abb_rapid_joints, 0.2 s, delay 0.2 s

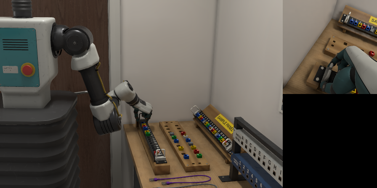R joints 1 17 96 -19 -74 92, 444 -421 60, 34 6 -94, 17 -99 0, 23, tips 15 19 125, 15 69 125, 6 45 62, -10 43 55, -23 42 50. Torso joints 443. Base. Camera -1207 -418 677, 96 0 -28, 1 -100 1
MoveAbsJ [0.8,17.0,95.6,-18.5,-73.9,91.9], vmax, fine, tool0;
g_MoveTo 22.5;
Set_thumb [15.4,19.4,124.6];
Set_index [15.3,69.0,125.2];
Set_middle [6.4,44.9,62.2];
Set_ring [-9.8,43.1,55.1];
Set_little [-22.6,42.4,50.0];
Set_torso [443.5];
Set_base [0.0,0.0,0.0];

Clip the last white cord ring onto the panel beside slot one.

MoveAbsJ [0.9,17.0,96.3,-18.4,-74.6,91.5], vmax, fine, tool0;
g_MoveTo 7.8;
Set_thumb [16.8,26.7,123.5];
Set_index [15.7,62.9,124.4];
Set_middle [6.4,44.9,64.2];
Set_ring [-9.8,42.1,57.4];
Set_little [-21.0,41.3,52.1];
Set_base [-0.2,0.1,0.0];
